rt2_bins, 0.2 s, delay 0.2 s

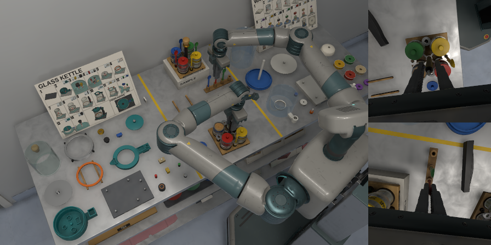R 728 -173 879, 0 1 -100, -97 24 0, 6. L 469 -4 899, 0 0 -100, -95 31 0, 30. Base. Camera 12 711 2291, 38 -35 -86, -68 -73 0

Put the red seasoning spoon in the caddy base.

0 123 127 146 128 129 132 255 128 128 132 128 128 128 196 128 128 128
